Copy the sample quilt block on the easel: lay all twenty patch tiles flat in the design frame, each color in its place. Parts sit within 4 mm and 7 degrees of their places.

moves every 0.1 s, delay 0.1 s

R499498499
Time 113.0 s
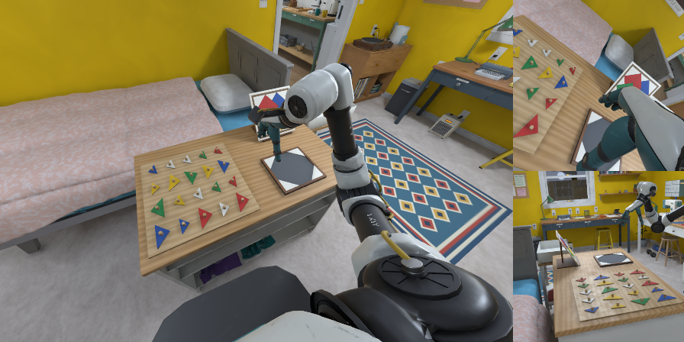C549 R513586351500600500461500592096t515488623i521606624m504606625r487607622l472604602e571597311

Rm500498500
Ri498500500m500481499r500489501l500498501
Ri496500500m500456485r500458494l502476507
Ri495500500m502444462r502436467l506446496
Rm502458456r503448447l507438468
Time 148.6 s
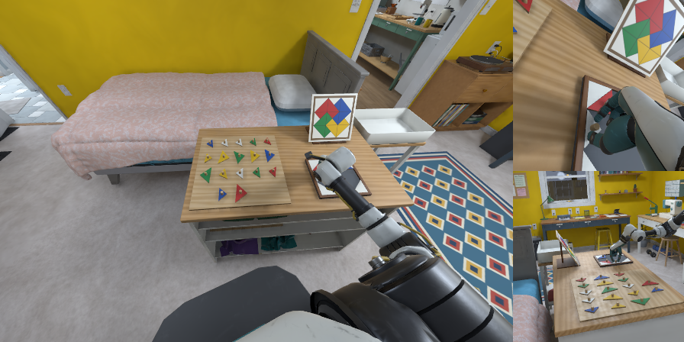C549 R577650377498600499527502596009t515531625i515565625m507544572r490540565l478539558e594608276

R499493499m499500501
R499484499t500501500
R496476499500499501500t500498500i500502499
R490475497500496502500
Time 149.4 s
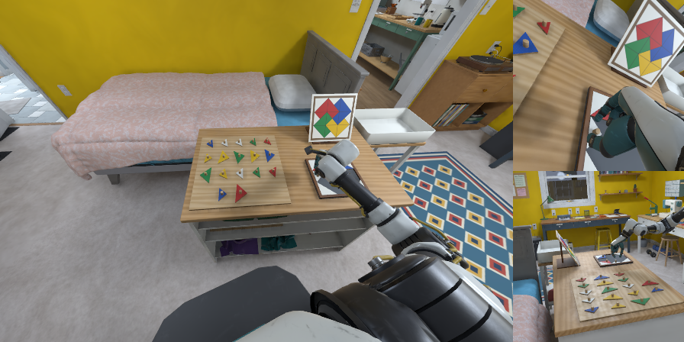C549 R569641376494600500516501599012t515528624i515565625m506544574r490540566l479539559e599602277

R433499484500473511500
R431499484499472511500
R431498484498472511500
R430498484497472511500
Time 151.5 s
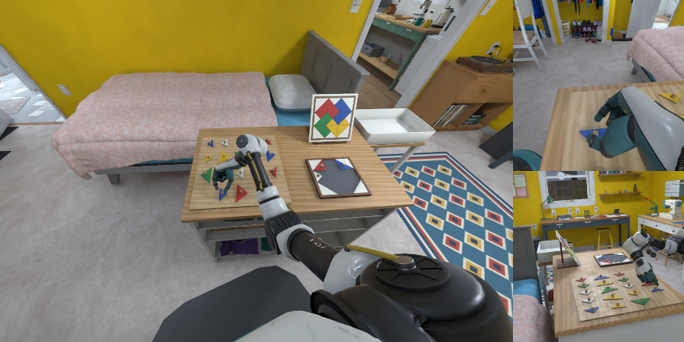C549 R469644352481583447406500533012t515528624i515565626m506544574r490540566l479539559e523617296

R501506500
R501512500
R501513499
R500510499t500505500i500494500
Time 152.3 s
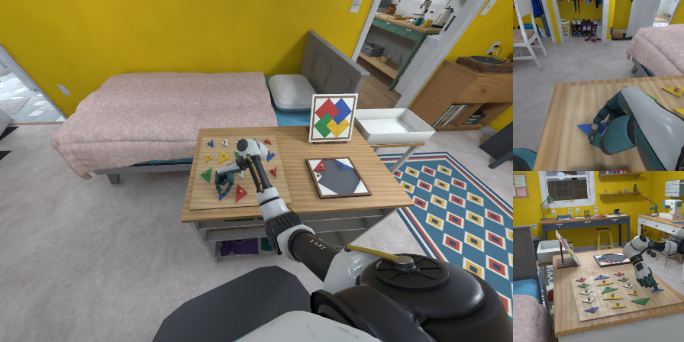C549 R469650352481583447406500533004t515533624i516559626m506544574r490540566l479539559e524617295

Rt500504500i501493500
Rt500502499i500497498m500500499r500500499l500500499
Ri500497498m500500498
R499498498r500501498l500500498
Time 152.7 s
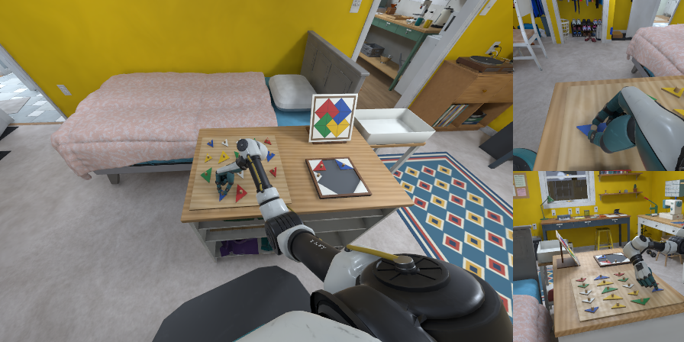C549 R469650352481583447406500533002t515533625i516557626m506544574r490540566l479539559e524617296

R499492498
R500484499500501500500
R506478501500504500500
R514478504500509500500
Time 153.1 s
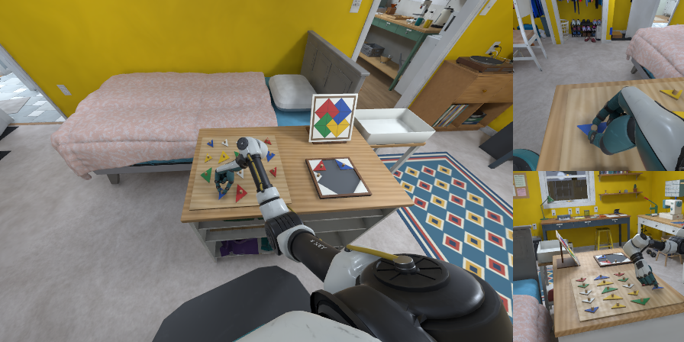C549 R469646352481583448406500534003t515533624i516557626m506544572r490541564l479539558e524617295

R527481507500517500500
R540485511500525500500m500499499r500500499
R553491514500534500500
R561496516499539500500
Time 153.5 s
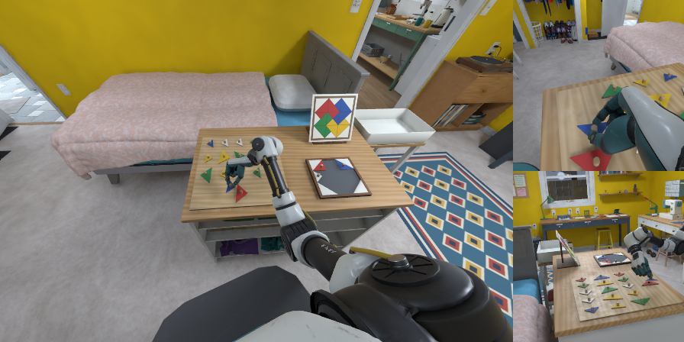C549 R481640356468583455418500558003t515533624i516557626m506544572r490541564l479539557e535621292

R564499517499542500500
R564499517500542500500
R563498517501542500500
R562498516501542500500
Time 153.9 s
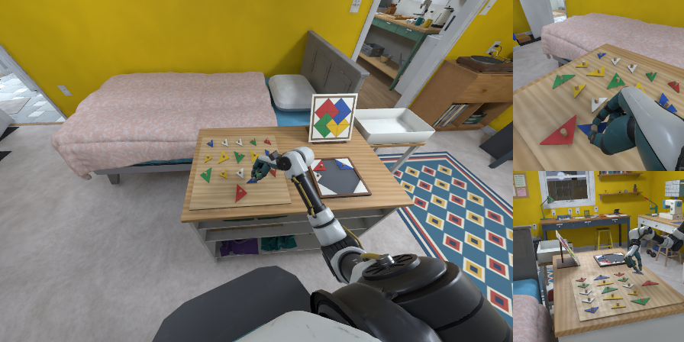C549 R506640364449583479463501593002t515533624i516557626m506543572r490541563l479539557e563624281

R561499516500542500500
R562499517500542500500
R562499518500543500500
R561499518501543499500
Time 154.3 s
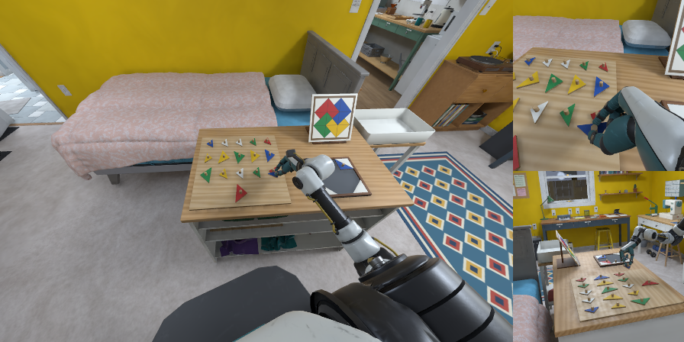C549 R530639372445583510519501598002t515533624i516557626m506543572r490541563l479539557e582620271

R561500518501543499500
R561499518500543499500
R561500519500543499500
R560499519500543499500
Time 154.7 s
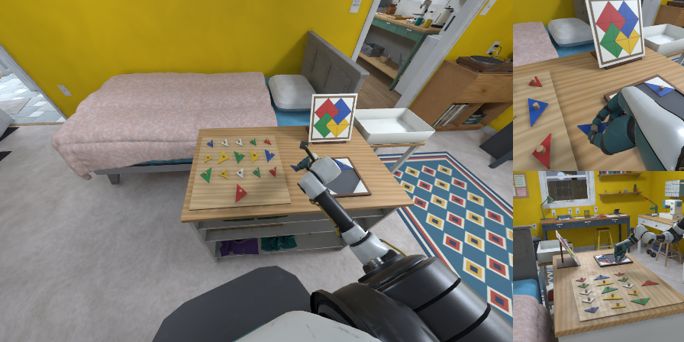C549 R555639380459583539569501572002t515533624i516557626m506543572r490541563l479539557e586618269

R560500519500544499500
R560499520500544499500
R559499520500544499500
R558499520499542499500
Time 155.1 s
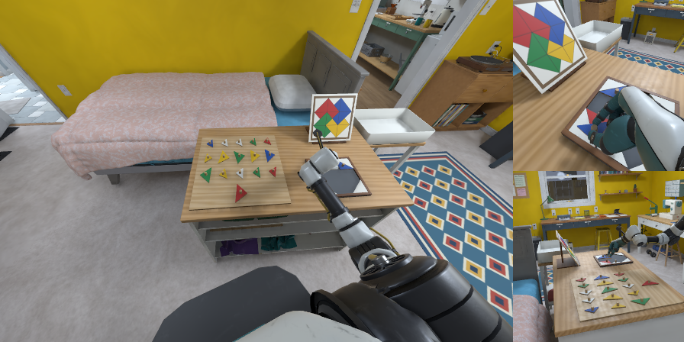C549 R580639389487583555598501522002t515533624i516557626m506543572r490541563l479539557e580619278

R550500517499537499500
R540502514499531499500
R527508509500522499500
R516513504500514499500
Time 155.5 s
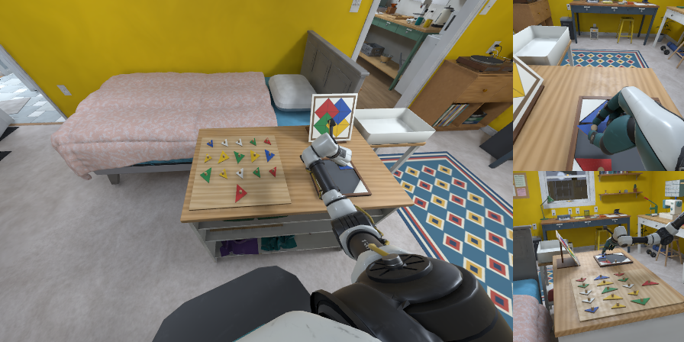C549 R600640396514583554597500475002t515533624i516557626m506543572r490541563l479539557e570614294

R507511500
R502503499
hold
hold
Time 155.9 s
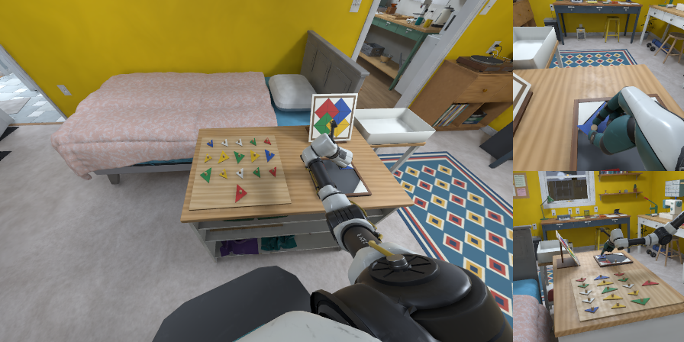C549 R603644396518583553595500467002t515533624i516557626m506543572r490541563l479539557e566612299

R500505498501501502500
R500511498502502503500
R501511498501502503500
R500507498
R499504499
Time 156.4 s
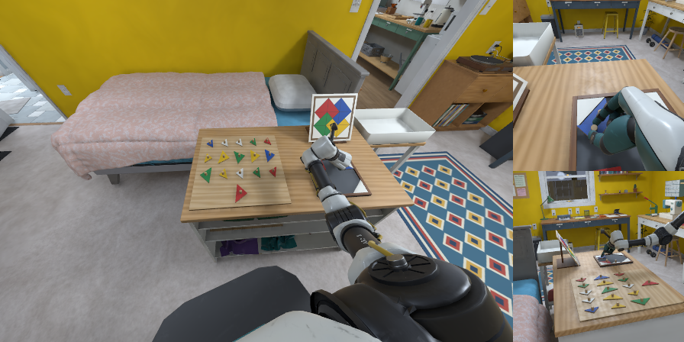C549 R603648396517582554594503466002t515533624i516557626m506543572r490541563l479539557e566612298

R499504498
R500503498
R501502498t501502500i500499500
Rt500501500
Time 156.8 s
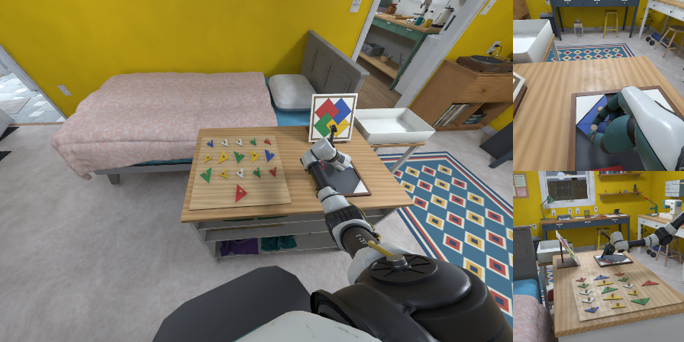C549 R603650396517583554594503465002t515533624i516557626m506543572r490541563l479539557e565613298

Rt500499500i500501500
R500498499t500497500i500503500
Rt500496500i500504500
hold
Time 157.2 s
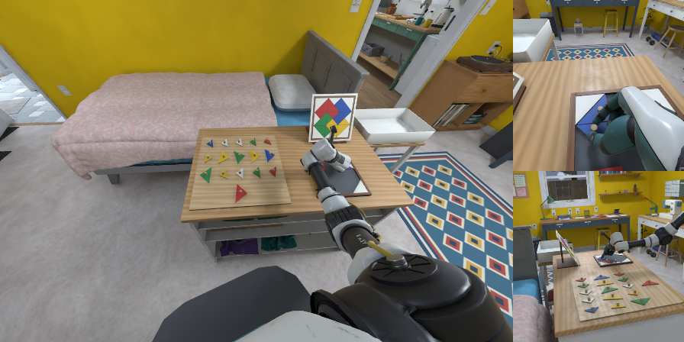C549 R604650396517583554594504465005t515531624i516558626m506543572r490541563l479539557e565613298

Rt500501500i499504500m500500501r500500501l500500501
Rt500502500m500500502r500500502
R499496499l500500502
R499488499r500500502
R499479499500499500500t500497500i500504500m500500501
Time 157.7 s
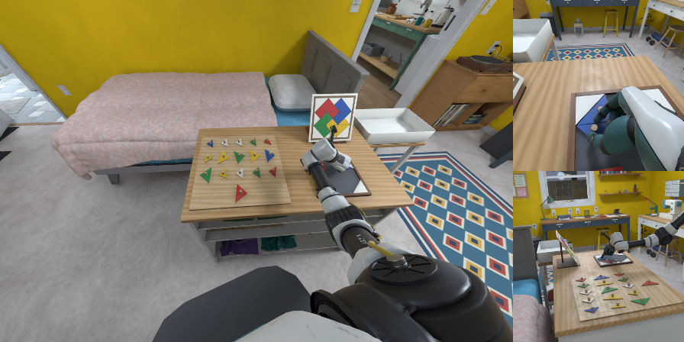C549 R604650396517583554594503465007t515531625i515562626m506543573r490541565l478539558e565613298

R494475498500496500500
R486477496500492500500
R473484495499486500500
R461490494499480500500
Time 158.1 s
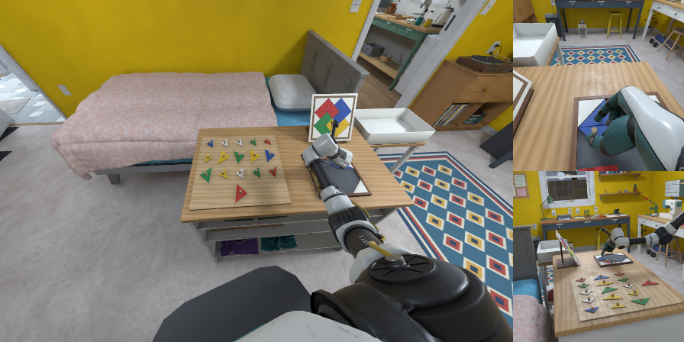C549 R601643396514583555595504470012t515528625i516565626m506543574r490541566l478539559e568613297

R448496493498474500500
R440498491498469500500
R437498491498467500500
R436498492499467499500
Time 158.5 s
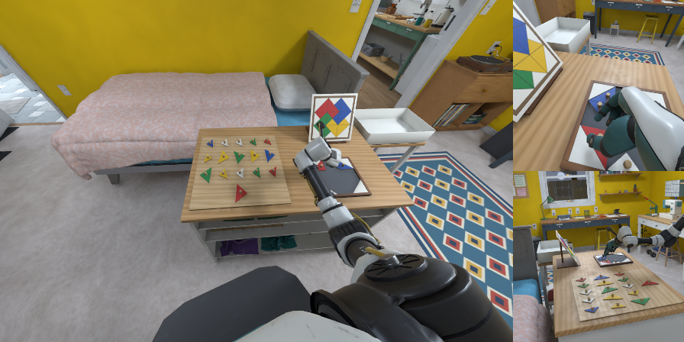C549 R581641394496584554600503504012t515528625i516566626m506543574r490541566l478539559e568619288

R436498493499467499500
R435498493498466499500
R435498492498466499500
R434498493499466499500
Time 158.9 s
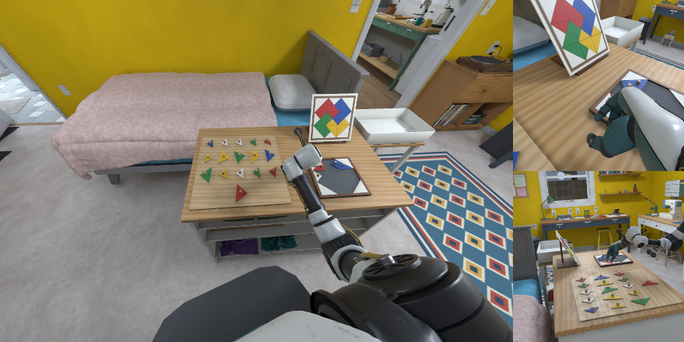C549 R555641391474586545588502547012t515528625i516566626m506543574r490541566l478539559e562624282

R435498493499466499500
R435497493499466499500
R435498493499467498500
R433498493500466498500
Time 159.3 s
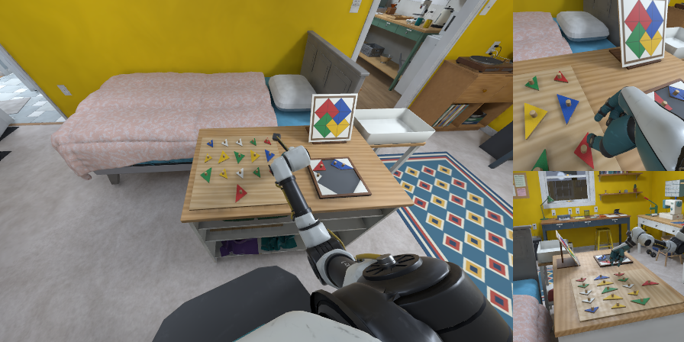C549 R529641388459587527557502582012t515528625i516566626m506543574r490541566l478539559e551627280

R433498494500466498500
R433498494500466498500
R433498493500467498500
R432498493500466498500
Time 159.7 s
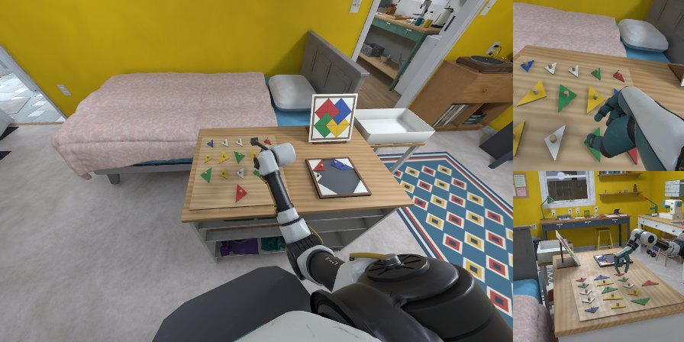C549 R502641385454589506515501599012t515528625i516566626m506543574r490541566l478539559e537626283

R432498493500466498500
R432498493501466498500
R433498492501467498500
R434497492502467499500
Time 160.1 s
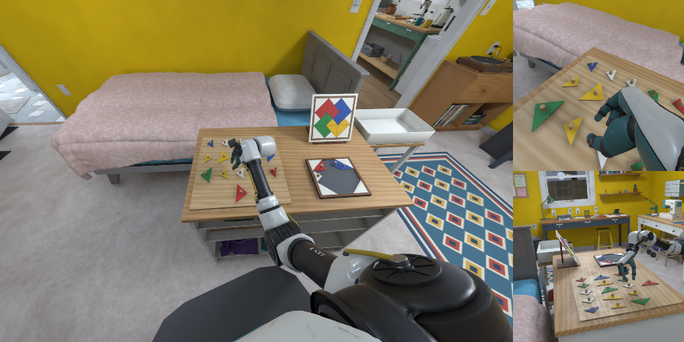C549 R476641382459590486469501595012t515528625i516566626m506543574r490541566l478539559e521620291

R442497493502471499500
R453499494501477499500
R467506495501484499500
R480511497501491500500
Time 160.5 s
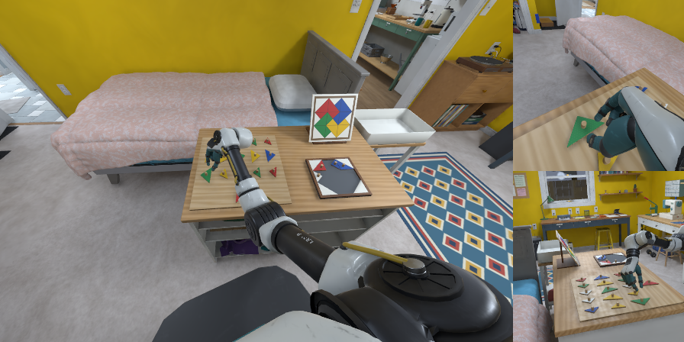C549 R453641379469591473434500575012t515528625i516566626m506543574r490541566l478539559e509608300

R492510498501496500500
R497503499
hold
hold
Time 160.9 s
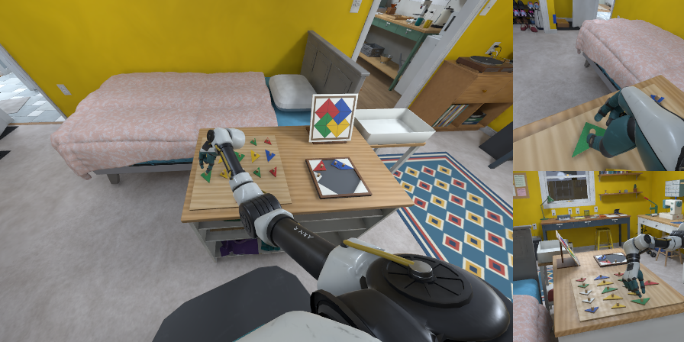C549 R447644378472591471427500569012t515528625i516566626m506543574r490541566l478539559e506604302

hold
R500505499
R500512498
R500514498
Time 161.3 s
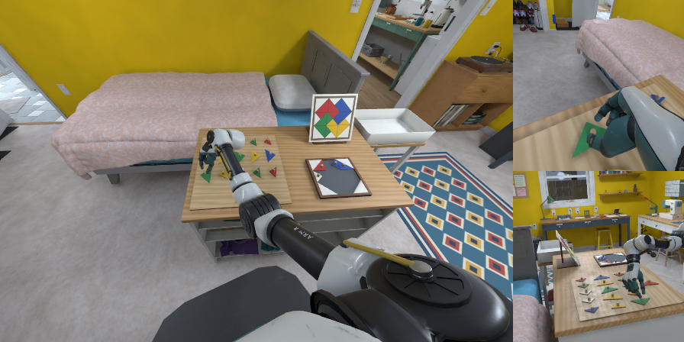C549 R447646378472591471428500569012t515528625i516566626m506543574r490541566l478539559e506604302

R500510499t500506500i500495500
R500505499500500500500
Rt500506500i500494500
Rt500505500i500494500
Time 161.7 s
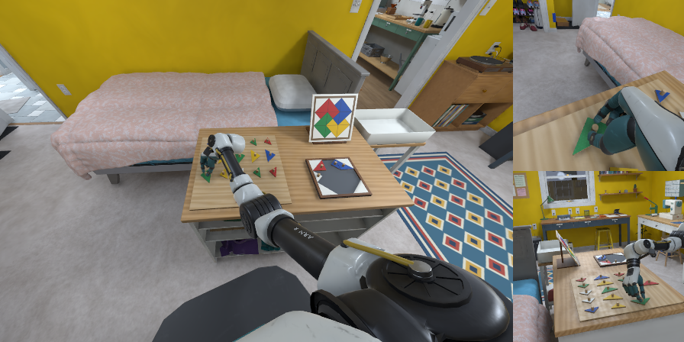C549 R447650378472591470427500569005t515532625i516562626m506543574r490541566l478539559e507604302

Rt500505500i500494500
R500498499t500505500
Rt500502499i500497499m500500499r500500499
Rm500500498r500500498l501500499
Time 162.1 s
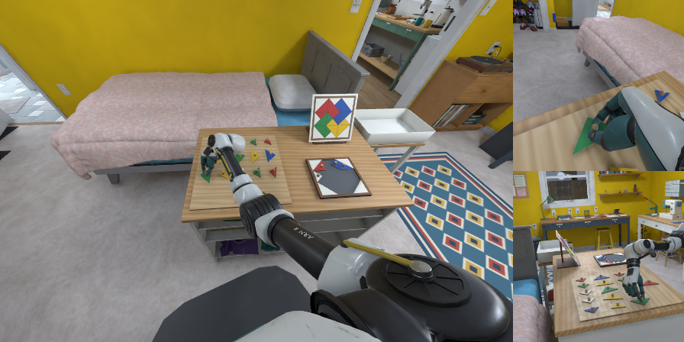C549 R447650378472591471427500569001t515535625i516559627m506543574r490541566l478539559e507604302

R500497499l501501498
R500491499m500500498r500500498
R501484498
R506479497500503500500
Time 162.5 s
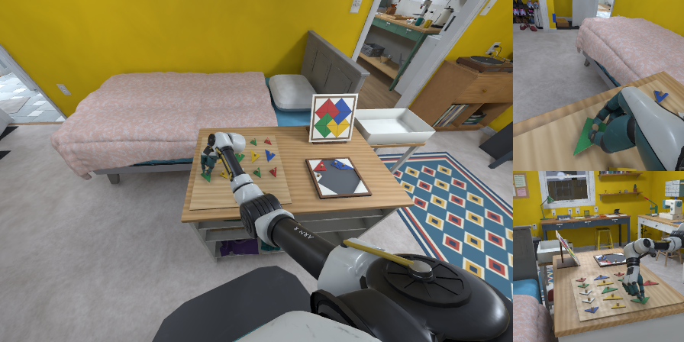C549 R448648378472591471428500569002t515534625i516558626m506544572r490541564l479540558e507604302

R515478497500507500500
R530480496500514500500
R544485494500521500500
R558491492499527500500
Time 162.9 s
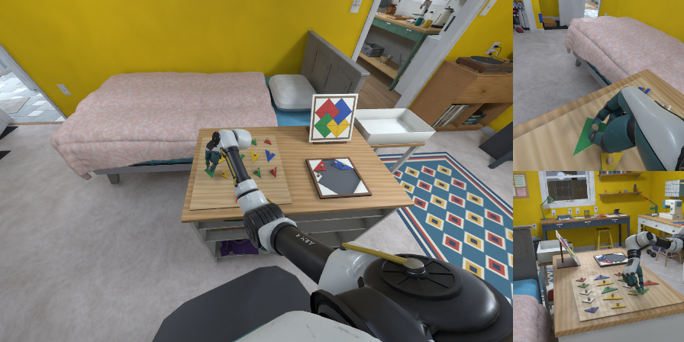C549 R456641377468591475438500578002t515534625i516558626m506544572r490541563l479540557e509610298

R567495490499531500500
R572498490500533499500
R572499490500534499500
R571499491500534500500
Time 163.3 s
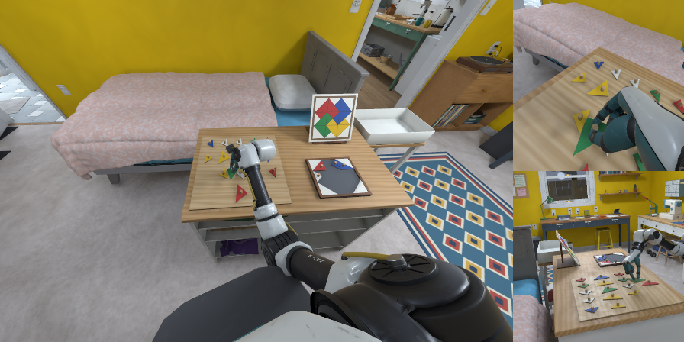C549 R482639374461591490476500597002t515534625i516558626m506544572r490541563l479540557e522623284

R572499491500534500500
R572499491500534500500
R571499491499534500500
R572499490499535499500
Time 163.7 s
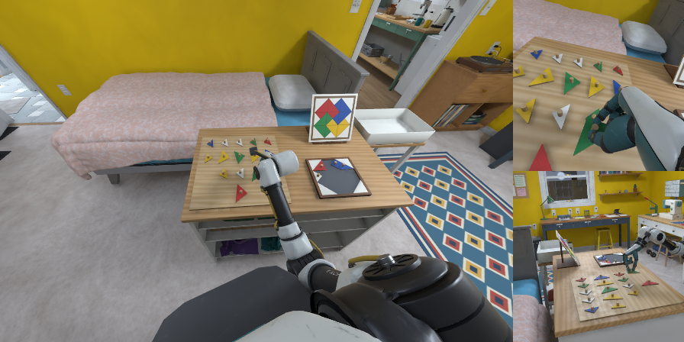C549 R510639372460591509522500597002t515534625i516558626m506544572r490541563l479540557e539630274

R571499491500535499500
R571499491500534499500
R572499491500535499500
R571499491500535499500
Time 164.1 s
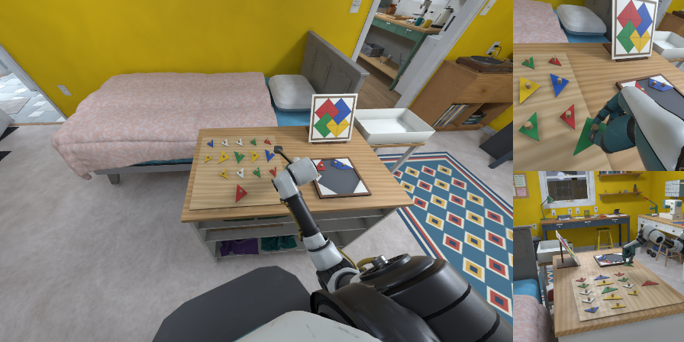C549 R539639369468591526564500577002t515534625i516558626m506544572r490541563l479540557e558630268

R571499492500535499500
R571499492500535499500
R569499493500534500500
R562500493499530500500
